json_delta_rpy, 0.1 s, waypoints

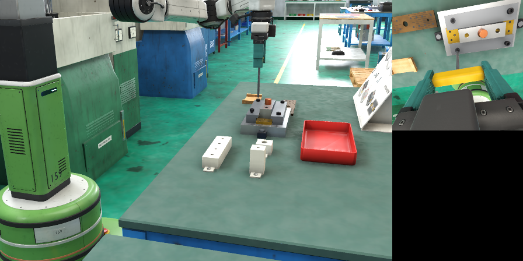R 709 108 187, 0 0 -100, 6 -100 0, 83. Base. Camera 911 -1238 398, -28 91 -31, 96 29 -1

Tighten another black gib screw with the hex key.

{"arm": {"position": {"x": 0.3, "y": -0.3, "z": 0.4}, "rotation": {"roll": -0.1, "pitch": 0.0, "yaw": 15.3}, "grip": 0.78}, "base": {"forward": 0.4, "left": -0.3, "turn_left": 0.0}}
